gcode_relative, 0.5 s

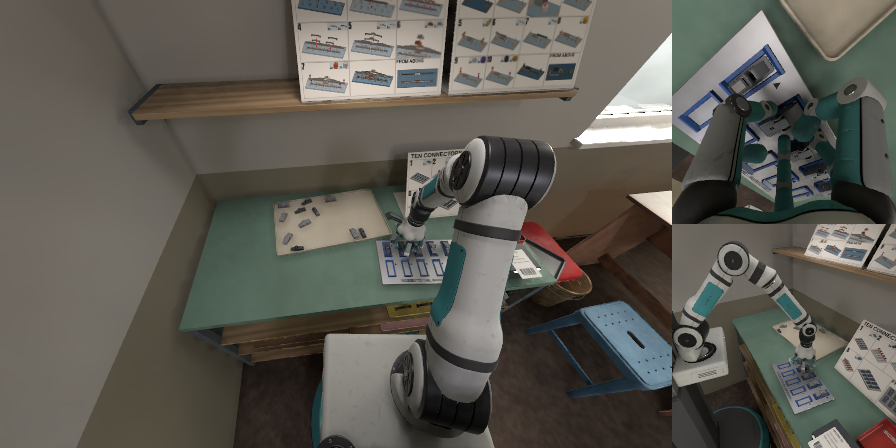R 543 -85 36, -3 5 -100, 7 -100 -5, 38, tips 0 -27 147, 25 -8 108, 16 21 146, -16 22 147, -25 -9 108. Base. Camera 20 187 794, 64 1 -77, 1 -100 0

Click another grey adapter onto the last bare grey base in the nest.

G91 G1 X56.3 Y17.4 Z28.8 A0.0 B0.0 C0.0 S37.2
